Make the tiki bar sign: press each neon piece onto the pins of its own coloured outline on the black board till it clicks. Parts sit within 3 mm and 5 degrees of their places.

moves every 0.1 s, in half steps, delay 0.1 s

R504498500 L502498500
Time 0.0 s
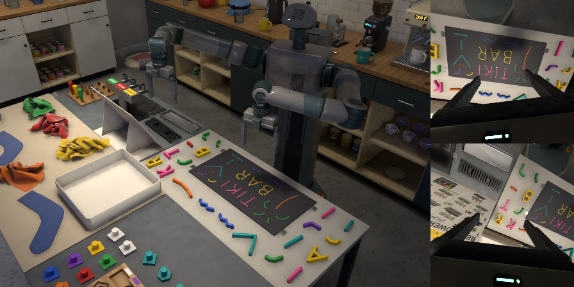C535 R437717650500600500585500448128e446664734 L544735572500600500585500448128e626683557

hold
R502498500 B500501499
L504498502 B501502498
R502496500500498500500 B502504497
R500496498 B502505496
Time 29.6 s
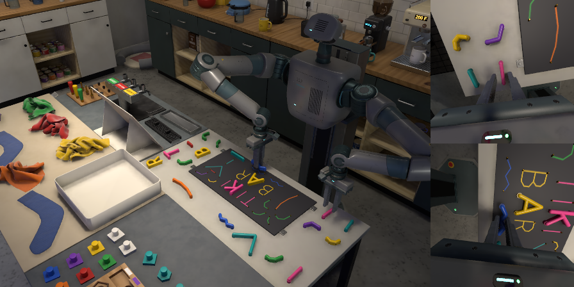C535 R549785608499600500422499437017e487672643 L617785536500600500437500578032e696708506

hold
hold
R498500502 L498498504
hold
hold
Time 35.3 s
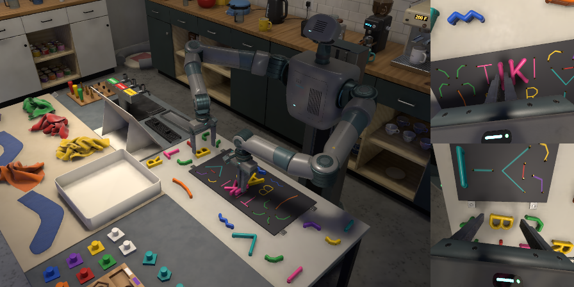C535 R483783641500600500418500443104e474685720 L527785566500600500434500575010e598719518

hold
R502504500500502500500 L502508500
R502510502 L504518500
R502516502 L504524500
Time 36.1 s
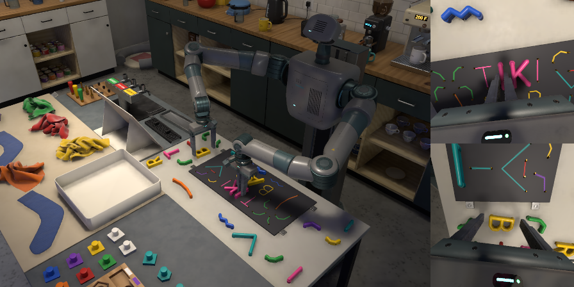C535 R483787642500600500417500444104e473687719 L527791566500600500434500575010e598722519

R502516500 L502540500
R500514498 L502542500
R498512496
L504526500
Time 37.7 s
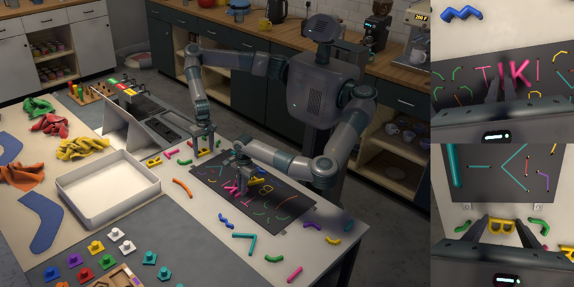C535 R483791642500600500417500445079e473688719 L527791566500600500434500575010e598723519

R502478500 L502500500
R506458496 L502492500
R526442477500498502500 L504476500
R551438453e493464442 L506460496500502500500
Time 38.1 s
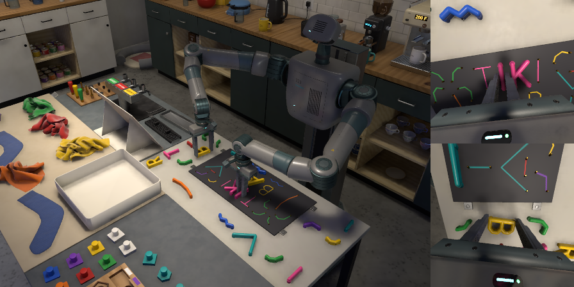C535 R483787641500600500417500445079e473686719 L527791566500600500434500575017e598722519

R580452424502496500500e486466400 L511446468500506500500
R600468404502496500500e485472368 L519442434500512500500
R612484392500496500500e491484348 L528452393500522500500
R616492388500494500500e499492340 L535468367500532500518
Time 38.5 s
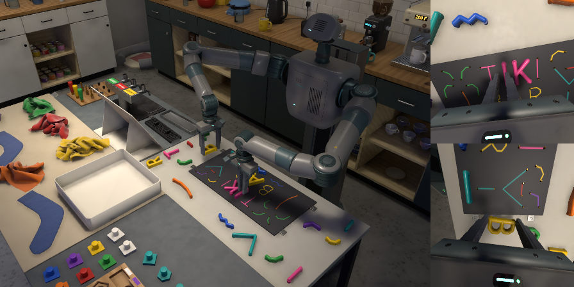C535 R496779628500600501418500443079e471681699 L529782559500600499437500578017e603716514

R618496388498494498500e509498340 L541484349500540500500
R618496388498494498500e521502336 L543492343500544500500
R618498390498494498500e531504337 L543496341500546500500
R616498388498494500500e541504339 L545498341500548500500
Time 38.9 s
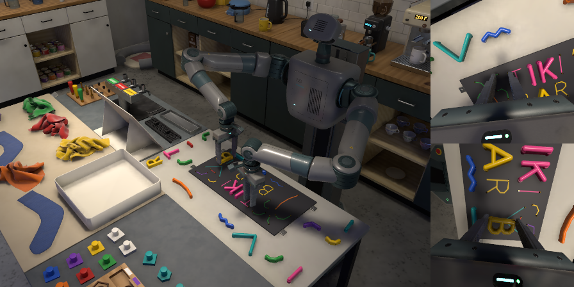C535 R516779609500600501420500440079e474680671 L535779534500600500457500590035e618712506

R616498390498494500500 L543498341500550500500
R616498390498494500500 L543498341500550500500
R616500390500494500500 L543500343498550500500
R614502392498494498500e575514364 L541502345498548500500
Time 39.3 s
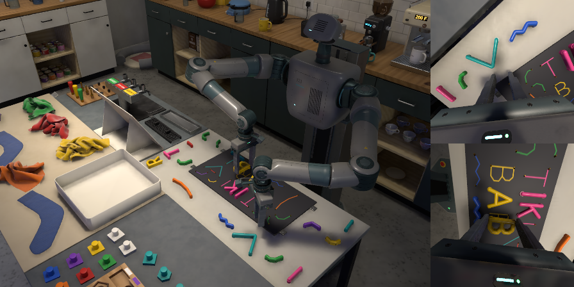C535 R536779590500600501422500438079e484681645 L542780506500600501485499599035e629709503

R604506400498494498500 L537510359498544502500
R590512414498494500500 L532516379498540502500
R569518435 L524524411498532500500
R549520455498496500500 L517528440498524500500
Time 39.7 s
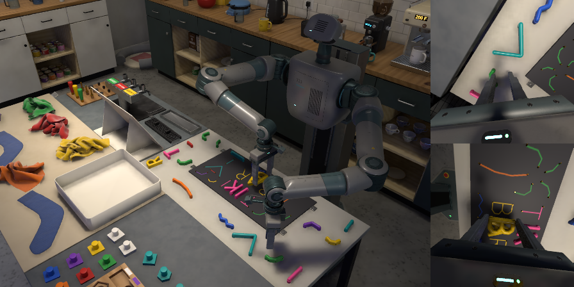C535 R554781573500600501424500435079e497684626 L549782482500600501510499599035e632709502

R528516477 L507522470498514500500
hold
hold
R500498502
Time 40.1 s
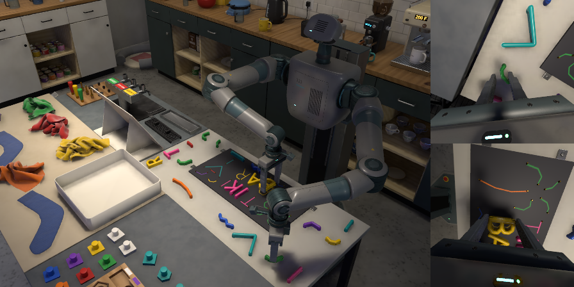C535 R558783568500600500425500434079e500686622 L550785476500600501519500598035e632710502

hold
L502498502
hold
hold
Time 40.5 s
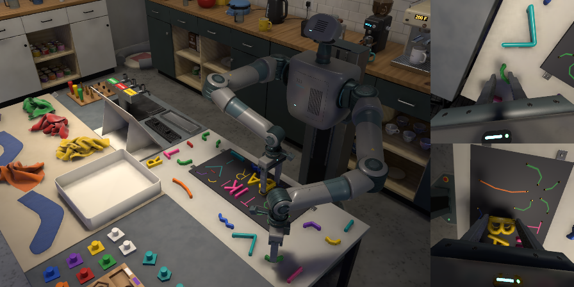C535 R558783568500600500425500434079e500686622 L551785476500600500519500598035e632710502

R498498506 L498496506
hold
hold
R498498504
hold
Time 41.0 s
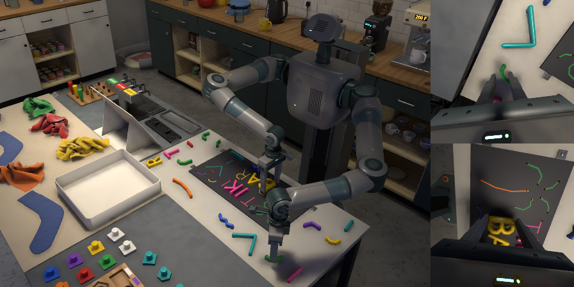C535 R558783569500600500425500434079e499686623 L550785476500600500519500598035e632710502

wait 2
R500508502 L500512502
R502518502500502500500 L500526502
R502524502 L502536504
R502524502 L500534502
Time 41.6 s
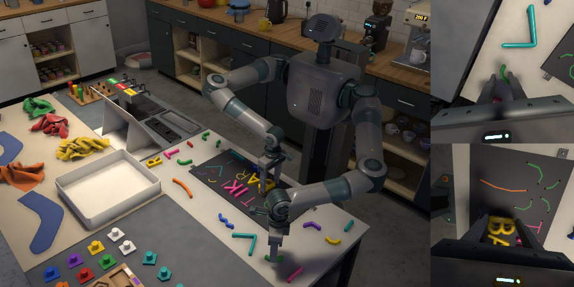C535 R558785569500600500425500434079e499688622 L550788476500600500519500598035e631712502

R500528502 L502524502
R500532502 L500516502
R500532502
R500536502 L500504502498500500465
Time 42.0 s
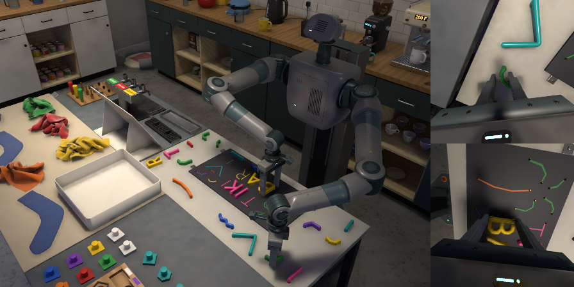C535 R558789569500600500424500434079e500690622 L550793477500600500519500598035e631714503

R500538504
R500536504500500498500
R500520504
R500506504
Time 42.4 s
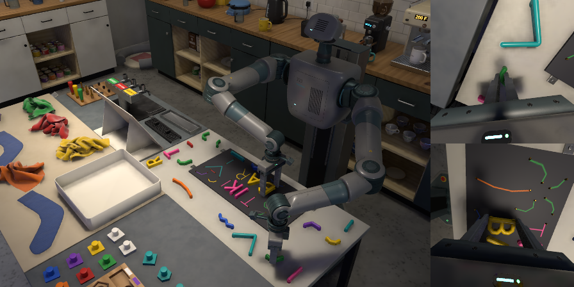C535 R558789569500600500424500435079e500691622 L551793477500600499519501598013e631714503

R500502504
hold
hold
hold
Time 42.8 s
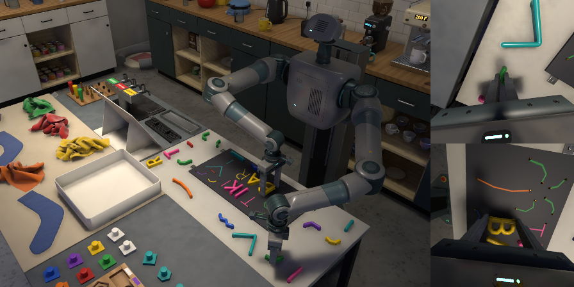C535 R558789569500600500424500435079e500691622 L550793477500600500519500598013e631714503

R500502504500500498510
R500500504 L500498502
R500498502 L500482502
R500492502 L500464504
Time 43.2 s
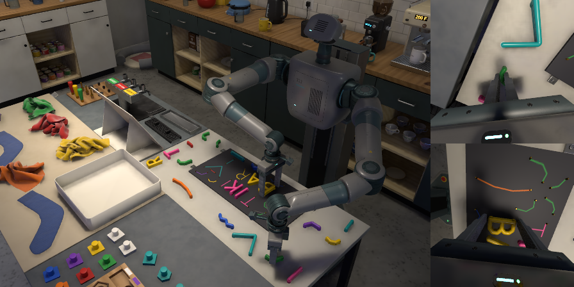C535 R558790569500600500424501435089e499691622 L550793476500600500519500598013e631714503

R500478502 L500444512500500500500
R496464504 L500440524
R468452507 L495446548
R434450511e467464543 L491462572500502500500
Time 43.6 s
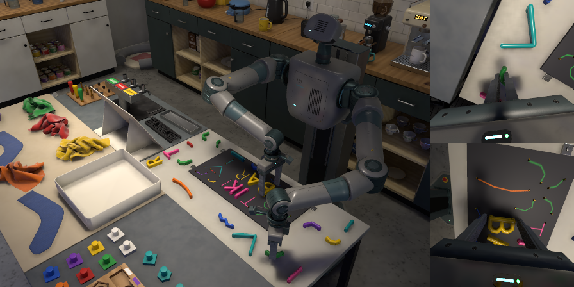C535 R558786569501600500424501435089e498688624 L550785478500600499519501598013e633710502

R396460514500502500500 L486474588
R372472519500502500460 L486482596500504500500
R358486521500504500460 L486490598
R354492521500504502460 L488494598
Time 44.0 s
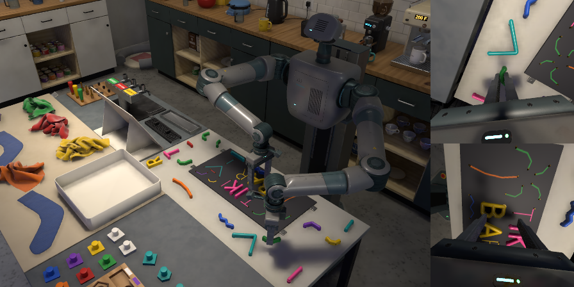C535 R540779571501600500424501435089e489684636 L548780493500600499520501598013e633709501

R354496519 L488498598502502498500
R354498519500504502500 L488498598
R352500521500504500462 L488500598502502500500e474502507
R350500521e471508561 L488500596502502500500
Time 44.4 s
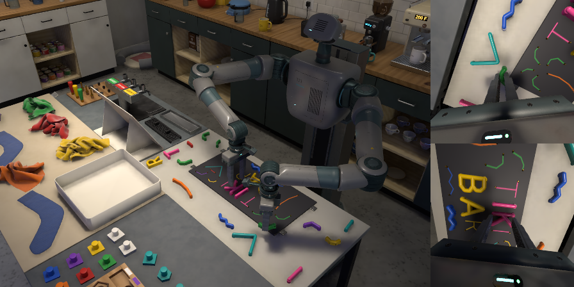C535 R515779573501600500422501437047e481685649 L545780509500600499521501598013e630710502

R352500521500504502500 L488502596
R352498521 L486506596500504500500
R354502521500504502500 L490512586
R356504519 L490516574
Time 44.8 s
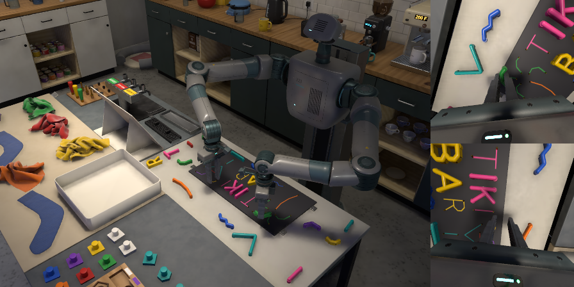C535 R489779577501600501421501438033e477687658 L543781525500600499522501597013e625711504

R368510517498504502500 L493520556
R386518516 L497520538
R416526514 L498514520
R442528509500502502500 L500506510
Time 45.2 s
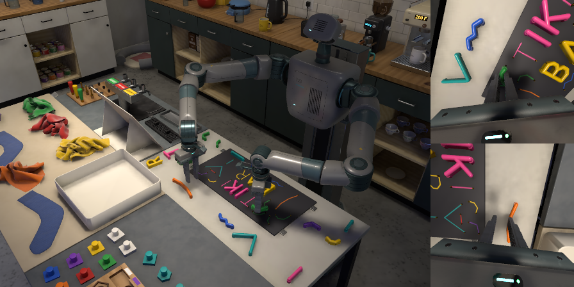C535 R467782579501600500420501440033e476691661 L542785534500600499523501597013e621713505

R470520505
hold
hold
hold
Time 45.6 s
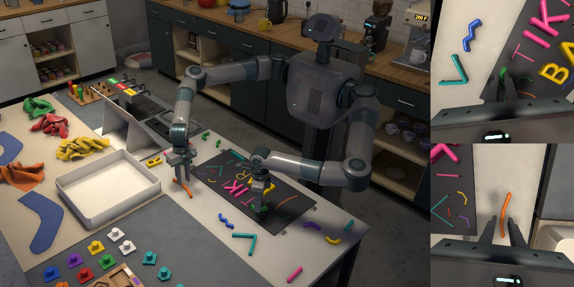C535 R461785580501600500420501441033e476693661 L541785535500600499523501597013e621713506

hold
L502498500
R502498500 L502498498
hold
R504496500 L502498498
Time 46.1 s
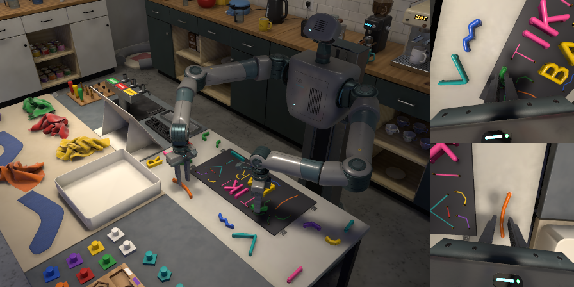C535 R462785580500600500420500441033e476693661 L542785535500600499523501597013e621713505

hold
hold
hold
R500512502500498500500 L502508502
